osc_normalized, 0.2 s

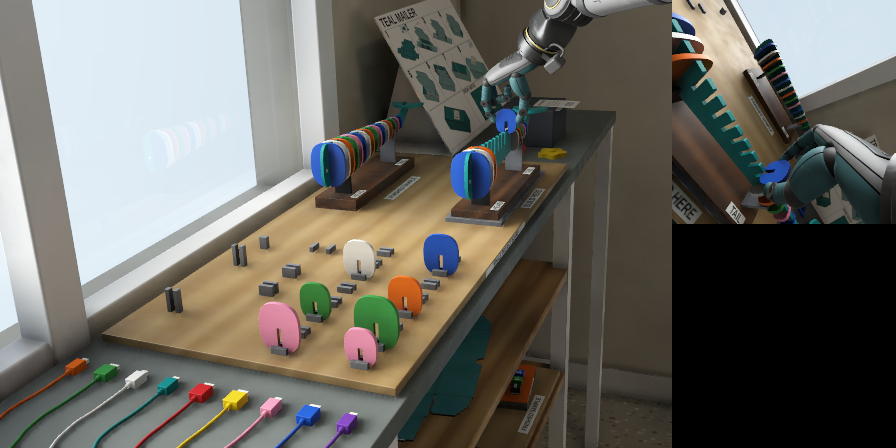R 535 -363 132, 0 -26 -97, 100 -1 0, 17, tips 11 19 104, 12 60 105, 5 37 53. Base. Camera 167 987 457, 43 -84 -34, -90 -43 -6

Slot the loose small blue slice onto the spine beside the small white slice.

[-0.001, 0.000, 0.016, 0.000, 0.000, 0.000, 0.96, -0.008, -0.028, 0.006, -0.005, 0.024, 0.012, 0.000, 0.000, 0.000, 0.000, 0.000, 0.000]
